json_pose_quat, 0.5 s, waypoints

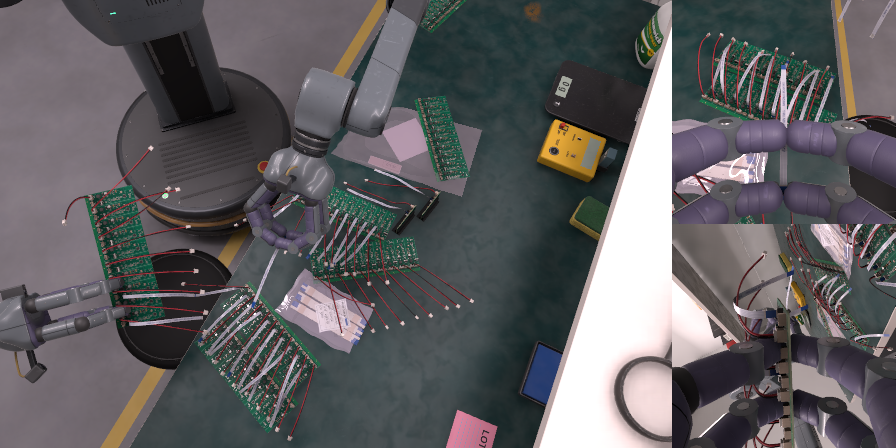R 735 -146 198, -1 99 -14, -41 -13 -90, 0, tips 22 -6 174, 22 9 175, -22 10 174, -22 -6 174. L 715 127 161, 52 -49 -70, -69 -73 0, 0, tips 22 9 155, 22 -7 155, -22 -10 155, -22 10 155. Camera 1043 115 1006, -36 13 -92, 32 95 1
{"right": {"position": [0.735, -0.146, 0.198], "rotation": [0.642, -0.738, 0.155, 0.140], "gripper": 0.000, "thumb": [0.022, -0.006, 0.174], "index": [0.022, 0.009, 0.175], "middle": [-0.022, 0.010, 0.174], "ring": [-0.022, -0.006, 0.174]}, "left": {"position": [0.715, 0.127, 0.161], "rotation": [0.143, 0.856, -0.341, 0.361], "gripper": 0.000, "thumb": [0.022, 0.009, 0.155], "index": [0.022, -0.007, 0.155], "middle": [-0.022, -0.010, 0.155], "ring": [-0.022, 0.010, 0.155]}}

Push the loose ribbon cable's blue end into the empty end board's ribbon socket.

{"right": {"thumb": [0.023, 0.032, 0.147], "index": [0.021, -0.045, 0.129], "middle": [-0.023, -0.043, 0.131], "ring": [-0.023, 0.043, 0.133]}, "left": {"position": [0.669, 0.134, 0.213], "rotation": [0.271, 0.799, -0.382, 0.378], "gripper": 0.001, "thumb": [0.022, 0.008, 0.155], "index": [0.022, -0.005, 0.154], "middle": [-0.022, -0.008, 0.154], "ring": [-0.022, 0.008, 0.154]}}
